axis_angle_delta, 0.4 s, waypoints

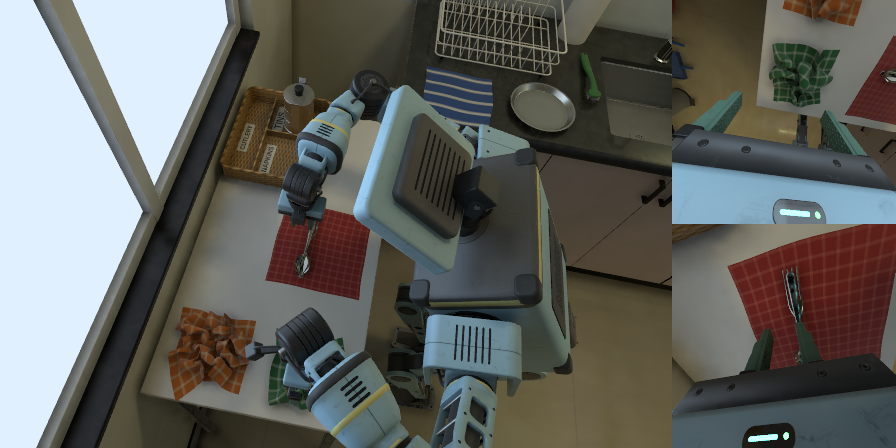R 494 -68 74, 0 -6 -100, -100 1 0, 33. L 404 333 227, 0 0 -100, 0 -100 0, 110. Base. Camera 369 554 1183, 3 -50 -87, -98 -19 7

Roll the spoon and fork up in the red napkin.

right position: 3.2 -5.3 -0.6; rotation: -0.99 -0.15 -0.01 2.0
left position: 0.0 0.0 0.0
base: 0.0 0.0 0.0
